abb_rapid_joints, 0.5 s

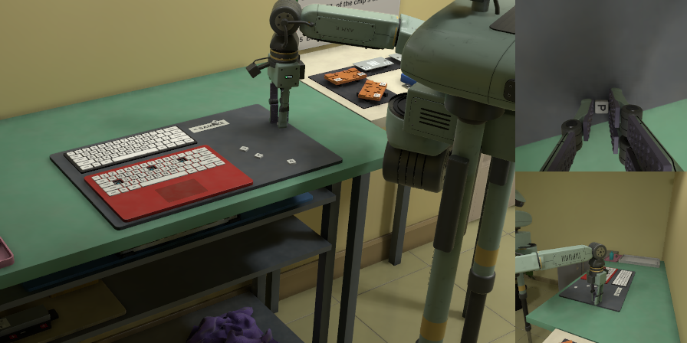R joints 82 104 -81 106 -74 95 -22, 646 -214 26, 0 0 -100, 74 -67 0, 17. Torso joints 573. Base. Camera -258 1358 877, 46 -75 -48, -84 -54 3
MoveAbsJ [82.0,103.7,-80.9,106.2,-74.3,94.5,-21.7], vmax, fine, tool0;
g_MoveTo 17.5;
Set_torso [573.4];
Set_base [0.0,0.0,0.0];

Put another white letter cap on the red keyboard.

MoveAbsJ [81.9,103.7,-81.0,106.1,-74.4,94.5,-21.8], vmax, fine, tool0;
g_MoveTo 9.8;
Set_base [-0.1,0.0,0.0];
